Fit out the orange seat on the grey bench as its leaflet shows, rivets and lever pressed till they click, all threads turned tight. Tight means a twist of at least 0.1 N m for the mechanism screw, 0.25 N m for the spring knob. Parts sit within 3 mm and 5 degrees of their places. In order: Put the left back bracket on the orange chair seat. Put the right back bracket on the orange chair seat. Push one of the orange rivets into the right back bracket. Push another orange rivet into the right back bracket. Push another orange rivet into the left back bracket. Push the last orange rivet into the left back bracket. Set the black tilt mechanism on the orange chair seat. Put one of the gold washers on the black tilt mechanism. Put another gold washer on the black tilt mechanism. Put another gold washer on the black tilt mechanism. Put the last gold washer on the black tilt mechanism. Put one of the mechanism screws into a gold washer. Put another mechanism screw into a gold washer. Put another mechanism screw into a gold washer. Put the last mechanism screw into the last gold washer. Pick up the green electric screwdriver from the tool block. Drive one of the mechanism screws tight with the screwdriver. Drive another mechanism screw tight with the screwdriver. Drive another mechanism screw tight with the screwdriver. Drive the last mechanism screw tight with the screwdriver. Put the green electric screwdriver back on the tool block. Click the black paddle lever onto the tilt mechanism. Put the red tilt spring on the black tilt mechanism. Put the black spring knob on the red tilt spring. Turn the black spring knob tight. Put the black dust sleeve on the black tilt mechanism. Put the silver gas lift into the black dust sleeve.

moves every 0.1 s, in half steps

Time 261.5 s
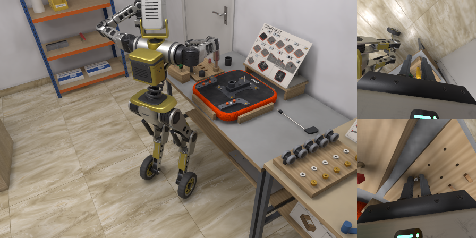C538 R502769740501600500513500599018e535691680 L420696747500600500539500592026e357672732

R500500500500500500482
hold
hold
hold
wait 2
R501480498
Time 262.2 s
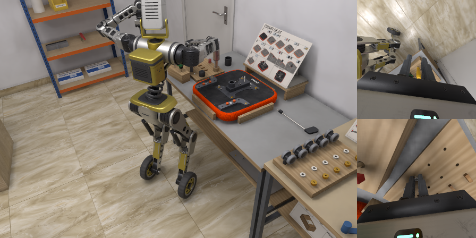C538 R502769740501600500513500599010e535691680 L420696747500600500539500592026e357672732

R502458494
R514442475
R524438453
R534436439e567448455
R537438432
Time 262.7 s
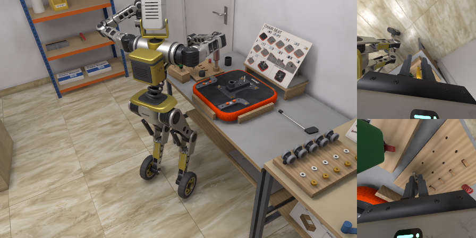C538 R506754731501600501513499599010e546681674 L420696747500600500539500592026e357672731

R538442428
R538446426
R541458423
R545472417
R546486413
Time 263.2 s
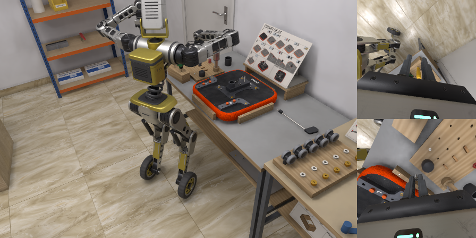C538 R518741711501600501513499599010e563672656 L420696747500600500539500592026e357672731

R547496412
R547502410
R547502412
R547500412
R547500412e519498391
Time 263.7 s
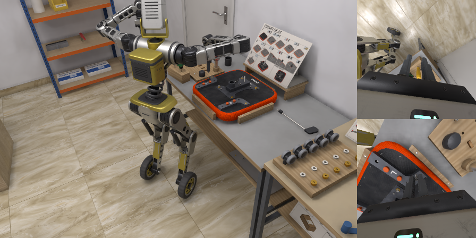C538 R531741686500600501513499599010e573672629 L420696747500600500539500592026e357672731

R549500412e510498386
R546500413
R546500413
R546502413
R547504412
